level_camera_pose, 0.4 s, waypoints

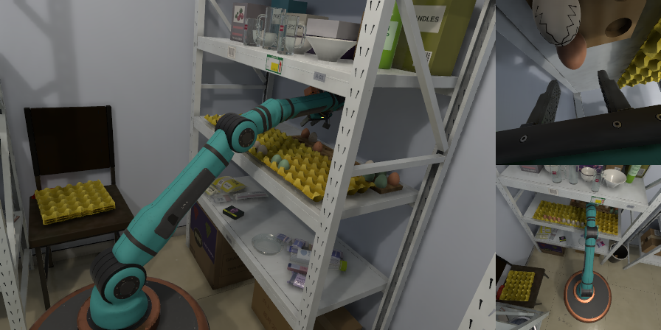R 340 424 1589, -34 71 62, -88 0 -48, 53. Base. Camera 1410, 4 39 92, 99 -10 0
R585606647466571562412500452053 B500500500

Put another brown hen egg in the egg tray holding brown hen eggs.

R585616648466570563412500452047
